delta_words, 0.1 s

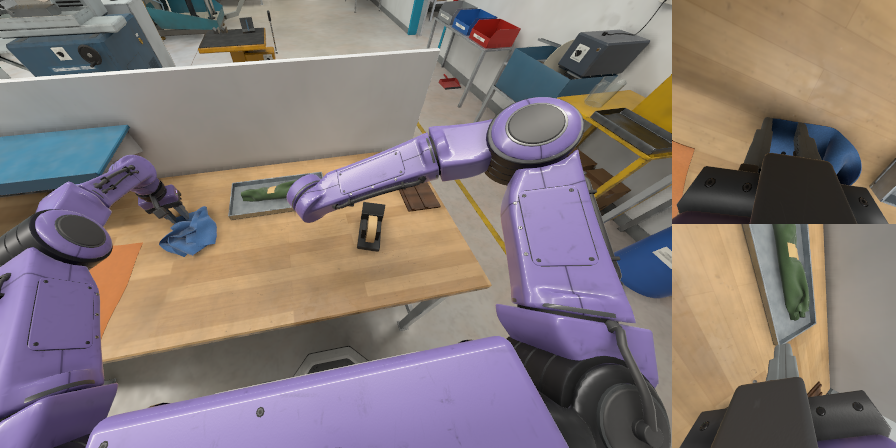R -72 484 428, -12 74 66, -13 -67 73, 0. L -533 607 458, -4 100 8, 91 0 40, 31. Base. Head -10 55. Camera 622, 0 82 57, 100 0 0

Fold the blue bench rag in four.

R left 1 open 1 L right 3 down 3 away 2 tipaway 0 close 2 B500500500
